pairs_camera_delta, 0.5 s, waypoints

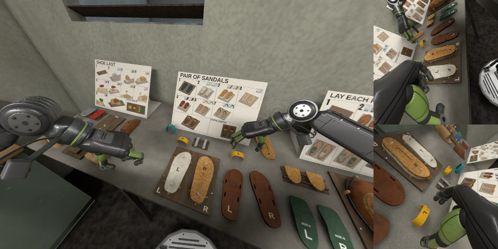R 244 93 518, -1 73 69, -97 -16 16, 80, tips 15 -1 124, 24 94 125, 6 94 125, -10 40 66, -21 39 60. L -182 125 371, 1 74 67, -99 12 -12, 33, tips 15 -14 110, 15 -80 111, 7 -44 74, -10 -41 66, -21 -39 60. Base. Head 4 42. Camera 1398, 0 -74 -68

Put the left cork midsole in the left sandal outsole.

R: position x=+142 y=-43 z=+45 rotation rx=+0.1 ry=-2.8 rz=-3.0 thumb thumb_x=+0 thumb_y=+1 thumb_z=+0 index index_x=+0 index_y=+0 index_z=+0 middle middle_x=+0 middle_y=+0 middle_z=+0 ring ring_x=+0 ring_y=+0 ring_z=-1 little little_x=+0 little_y=+0 little_z=+0 | L: position x=+0 y=+0 z=+0 grip=+1 thumb thumb_x=+0 thumb_y=+0 thumb_z=-1 index index_x=+0 index_y=+0 index_z=-1 middle middle_x=+0 middle_y=+0 middle_z=+0 ring ring_x=+0 ring_y=+0 ring_z=-1 little little_x=+0 little_y=+0 little_z=+0 | base forward=+0 left=+0 turn_left=+0.0
